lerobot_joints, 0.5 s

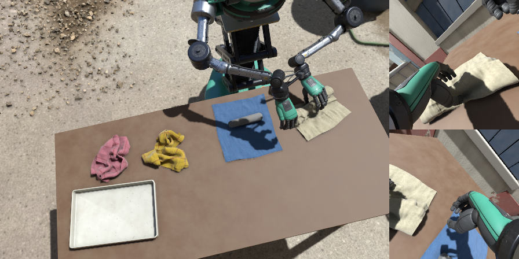R joints 85 25 -79 85 51 -68 48, 616 -16 905, 0 0 -100, 97 25 -1, 24, tips 15 27 124, 21 66 125, 4 66 125, -13 67 122, -27 69 109. L joints 55 43 -75 115 -7 -88 91, 540 153 830, 40 15 -90, -85 -31 -43, 54, tips 15 -13 124, 21 -81 125, 4 -81 125, -12 -82 121, -28 -84 109. Torso joints 227. Base. Camera 1146 -445 2154, -42 3 -91, 21 97 -7
{"right_j1.pos": 84.9, "right_j2.pos": 25.1, "right_j3.pos": -79.1, "right_j4.pos": 84.9, "right_j5.pos": 50.8, "right_j6.pos": -68.0, "right_j7.pos": 48.1, "right_grip.pos": 25, "right_thumb_x.pos": 15.1, "right_thumb_y.pos": 27.3, "right_thumb_z.pos": 124.2, "right_index_x.pos": 20.8, "right_index_y.pos": 66.2, "right_index_z.pos": 125.0, "right_middle_x.pos": 3.9, "right_middle_y.pos": 66.1, "right_middle_z.pos": 125.5, "right_ring_x.pos": -12.6, "right_ring_y.pos": 66.5, "right_ring_z.pos": 121.9, "right_little_x.pos": -27.2, "right_little_y.pos": 69.2, "right_little_z.pos": 109.5, "left_j1.pos": 54.6, "left_j2.pos": 43.3, "left_j3.pos": -75.1, "left_j4.pos": 115.2, "left_j5.pos": -7.3, "left_j6.pos": -87.7, "left_j7.pos": 90.5, "left_grip.pos": 56, "left_thumb_x.pos": 15.0, "left_thumb_y.pos": -12.6, "left_thumb_z.pos": 124.3, "left_index_x.pos": 21.0, "left_index_y.pos": -81.3, "left_index_z.pos": 125.3, "left_middle_x.pos": 3.8, "left_middle_y.pos": -81.3, "left_middle_z.pos": 125.1, "left_ring_x.pos": -12.1, "left_ring_y.pos": -82.3, "left_ring_z.pos": 121.3, "left_little_x.pos": -27.6, "left_little_y.pos": -84.2, "left_little_z.pos": 109.4, "t1.pos": 226.8, "forward.pos": 0.0, "left.pos": 0.0, "turn_left.pos": 0.0}

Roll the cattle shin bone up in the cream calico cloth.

{"right_j1.pos": 84.9, "right_j2.pos": 25.1, "right_j3.pos": -79.1, "right_j4.pos": 84.9, "right_j5.pos": 50.8, "right_j6.pos": -68.0, "right_j7.pos": 48.1, "right_grip.pos": 25, "right_thumb_x.pos": 15.0, "right_thumb_y.pos": 26.6, "right_thumb_z.pos": 124.4, "right_index_x.pos": 20.7, "right_index_y.pos": 67.0, "right_index_z.pos": 124.9, "right_middle_x.pos": 3.7, "right_middle_y.pos": 66.9, "right_middle_z.pos": 125.6, "right_ring_x.pos": -12.6, "right_ring_y.pos": 66.6, "right_ring_z.pos": 121.9, "right_little_x.pos": -27.7, "right_little_y.pos": 68.5, "right_little_z.pos": 109.8, "left_j1.pos": 54.1, "left_j2.pos": 43.1, "left_j3.pos": -75.3, "left_j4.pos": 114.6, "left_j5.pos": -7.8, "left_j6.pos": -87.3, "left_j7.pos": 90.9, "left_grip.pos": 15, "left_thumb_x.pos": 15.0, "left_thumb_y.pos": -29.2, "left_thumb_z.pos": 124.4, "left_index_x.pos": 21.0, "left_index_y.pos": -61.8, "left_index_z.pos": 125.4, "left_middle_x.pos": 3.8, "left_middle_y.pos": -61.7, "left_middle_z.pos": 125.2, "left_ring_x.pos": -12.1, "left_ring_y.pos": -62.7, "left_ring_z.pos": 121.4, "left_little_x.pos": -27.6, "left_little_y.pos": -65.6, "left_little_z.pos": 109.4, "t1.pos": 226.7, "forward.pos": -0.1, "left.pos": 0.0, "turn_left.pos": 0.0}
